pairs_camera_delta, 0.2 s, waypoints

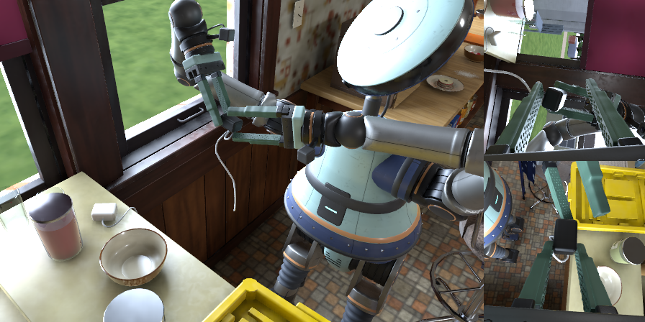R -39 -91 862, 34 94 9, -61 30 -73, 29. L -11 -74 822, -96 -7 26, -14 -69 -71, 58. Camera 792, 3 -79 -61

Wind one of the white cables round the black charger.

R: position x=+0 y=+6 z=+2 rotation rx=+0.9 ry=-0.2 rz=+0.8 grip=-29 | L: position x=+0 y=-4 z=+1 rotation rx=+0.7 ry=+0.1 rz=+0.6 grip=-2
